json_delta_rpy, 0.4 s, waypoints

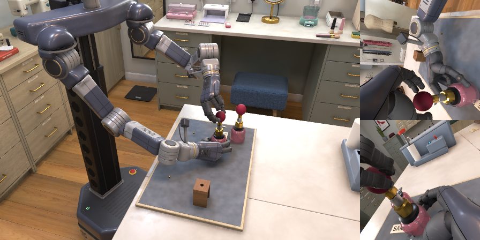R 606 43 54, -21 90 -38, 97 23 0, 52, tips 16 12 125, 24 80 125, 6 79 125, -10 43 56, -22 42 50. L 598 49 170, 58 8 -81, -10 99 2, 45, tips 15 -16 125, 24 -77 126, 6 -77 126, -10 -41 65, -22 -39 59. Base. Camera 1031 -755 767, -50 66 -56, 80 60 -1

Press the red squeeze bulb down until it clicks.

{"right": {"position": {"x": 0.1, "y": -0.1, "z": -0.3}, "grip": 0.39, "thumb": {"thumb_x": 0.4, "thumb_y": 17.0, "thumb_z": -1.9}, "index": {"index_x": -0.7, "index_y": -9.0, "index_z": -1.0}, "middle": {"middle_x": -0.3, "middle_y": -7.8, "middle_z": -1.7}, "ring": {"ring_x": -0.2, "ring_y": -0.7, "ring_z": 0.7}, "little": {"little_x": 0.3, "little_y": 0.0, "little_z": -0.1}}, "left": {"position": {"x": 1.3, "y": 0.1, "z": 18.3}, "rotation": {"roll": -1.2, "pitch": 7.7, "yaw": -0.1}, "thumb": {"thumb_x": 0.1, "thumb_y": -0.1, "thumb_z": 0.0}, "index": {"index_x": -0.1, "index_y": -0.3, "index_z": 0.0}, "middle": {"middle_x": 0.0, "middle_y": -0.4, "middle_z": 0.0}, "ring": {"ring_x": 0.0, "ring_y": 1.0, "ring_z": 1.0}, "little": {"little_x": 0.2, "little_y": 0.1, "little_z": 0.4}}}
